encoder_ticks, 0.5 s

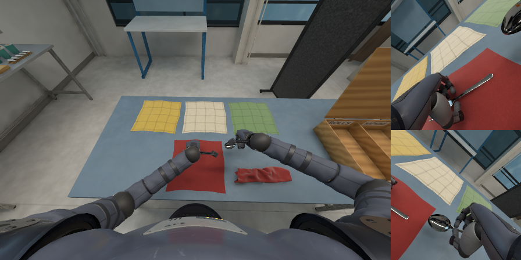R joints 28 54 -59 115 19 -63 63, 477 -232 93, 0 0 -100, 100 0 0, 0, tips 18 37 107, 19 52 108, 7 45 63, -10 43 56, -22 42 51. L joints 15 8 -53 90 -12 -70 54, 469 -5 4, 0 0 -100, -100 4 0, 11, tips 17 -28 106, 18 -65 108, 6 -45 68, -10 -42 61, -22 -40 56. Torso joints 834. Base. Head 0 54. Camera 123 0 715, 58 0 -81, 0 -100 0
2370,2668,1375,3355,2260,1333,2765,0,18,37,107,19,52,108,7,45,63,-10,43,56,-22,42,51,2224,2141,1447,3075,1909,1253,2665,11,17,-28,106,18,-65,108,6,-45,68,-10,-42,61,-22,-40,56,834,0,0,2048,2048,2666

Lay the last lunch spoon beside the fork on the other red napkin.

2370,2651,1373,3355,2249,1320,2769,0,19,45,102,21,45,104,7,45,62,-10,43,56,-22,42,51,2231,2162,1471,3173,1940,1173,2625,10,17,-29,106,18,-65,108,6,-43,74,-10,-41,65,-21,-40,59,834,0,0,2048,2047,2666
